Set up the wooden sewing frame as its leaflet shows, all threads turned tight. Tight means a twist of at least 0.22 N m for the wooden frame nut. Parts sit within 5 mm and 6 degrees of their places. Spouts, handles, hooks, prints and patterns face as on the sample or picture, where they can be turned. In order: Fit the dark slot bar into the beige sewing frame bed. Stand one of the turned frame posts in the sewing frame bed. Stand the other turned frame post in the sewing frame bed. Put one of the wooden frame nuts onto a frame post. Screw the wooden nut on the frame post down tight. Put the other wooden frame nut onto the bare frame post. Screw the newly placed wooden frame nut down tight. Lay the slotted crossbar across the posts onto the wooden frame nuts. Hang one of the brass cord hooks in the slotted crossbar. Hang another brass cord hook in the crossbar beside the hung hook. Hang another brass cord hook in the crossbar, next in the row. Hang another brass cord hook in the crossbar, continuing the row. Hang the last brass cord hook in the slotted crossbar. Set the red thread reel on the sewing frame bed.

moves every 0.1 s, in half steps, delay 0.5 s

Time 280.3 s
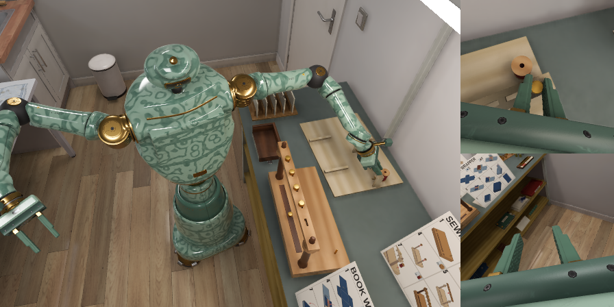C552 R369698331564553445434501425047e318669433 L646773433557579477462501407016e578697499

L499494498500536500500
L499496498498536501500
L497498499501538502500
L497500499501538502500
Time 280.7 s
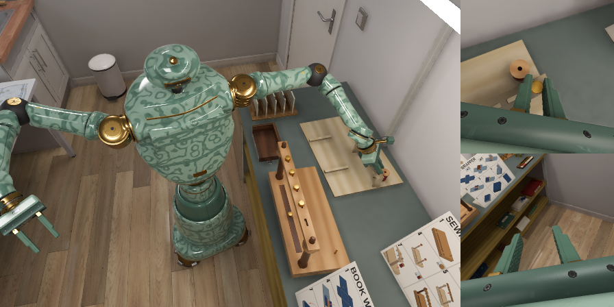C552 R369698331564553445434501425047e318669433 L646769432553579471451501413016e578696502

L497500499500538500500
L497500499500538500500
L495500498500538500500
L495498498500538500500
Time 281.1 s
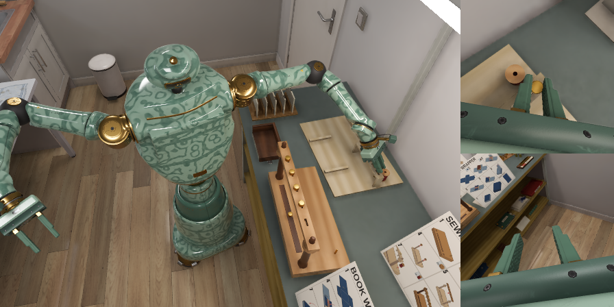C552 R369698331564553445434501425047e318669433 L646768432541580456426500433016e577695504

L497498497500538500500
L497498499500538500500
L497498499498538501500
L497498499497538499500
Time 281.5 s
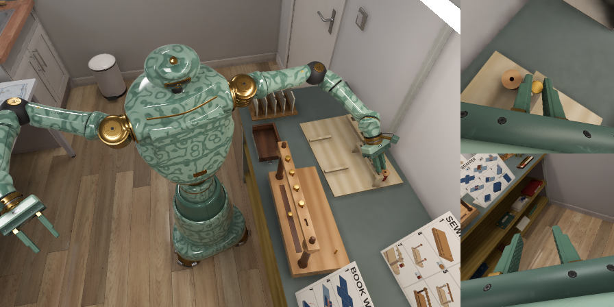C552 R369698331564553445434501425047e318669433 L645768432528580447412500453016e578696502

L496500500499538498500
L496500501502536499500
L498500501502532499500
L497500499500524500500
